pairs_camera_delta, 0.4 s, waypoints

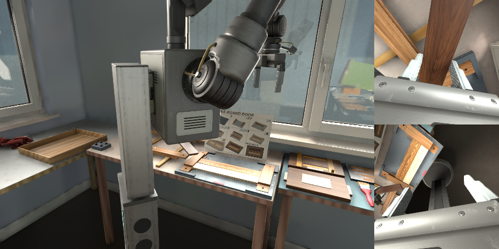R 299 -142 839, 0 95 30, 36 28 -89, 110. L -18 100 1340, -1 95 31, 94 -9 32, 57. Base. Camera 593, 0 -95 -30

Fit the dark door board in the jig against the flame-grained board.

R: position x=+0 y=+0 z=+0 rotation rx=+0.0 ry=+0.0 rz=+0.1 | L: position x=+67 y=+18 z=-58 rotation rx=-0.4 ry=+24.7 rz=+8.1 grip=-9
